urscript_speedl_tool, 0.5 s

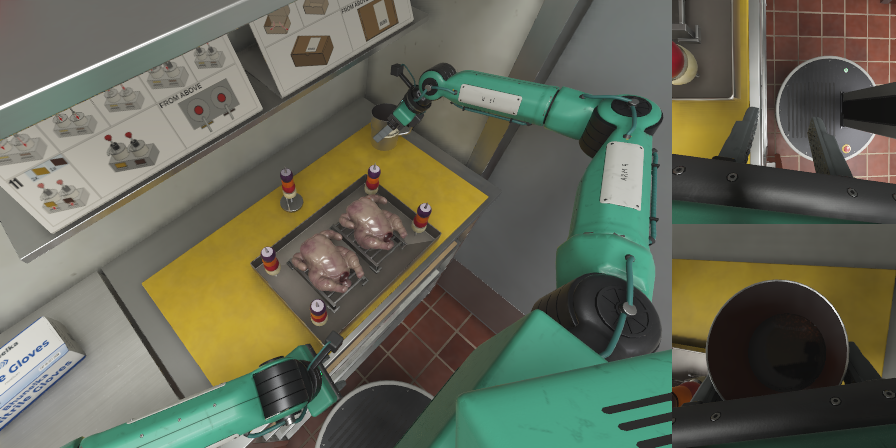R 137 711 748, -49 86 16, 48 12 87, 82. L -12 764 111, 36 90 24, 56 0 -83, 49. Base. Camera 856, 0 86 52, 100 0 0

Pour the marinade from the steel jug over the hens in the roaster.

speedl(in_tool([-0.017, -0.141, -0.146, 0.20, -0.19, 0.18]), a=5) # right
rq_move(86) # right
speedl(in_tool([0.000, 0.000, 0.000, 0.00, 0.00, 0.00]), a=5) # left
rq_move(141) # left
set_base([0.000, 0.000, 0.000])
